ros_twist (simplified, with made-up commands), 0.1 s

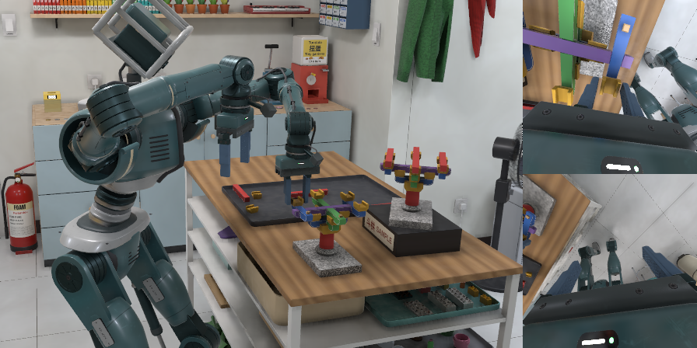R 378 -175 1143, 0 0 -100, 0 -100 0, 110. L 438 130 970, 1 0 -100, -79 -61 0, 40. Base. Camera 885 -1493 1551, -31 91 -29, 95 33 2

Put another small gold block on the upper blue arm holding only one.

right_twist: {linear: {x: 0.000, y: 0.000, z: 0.000}, angular: {x: 0.00, y: 0.00, z: 0.00}}
right_gripper: {position: 0.110}
left_twist: {linear: {x: -0.001, y: -0.002, z: 0.039}, angular: {x: 0.00, y: 0.00, z: 0.00}}
left_gripper: {position: 0.040}
cmd_vel: {linear: {x: 0.000, y: 0.000}, angular: {z: 0.00}}
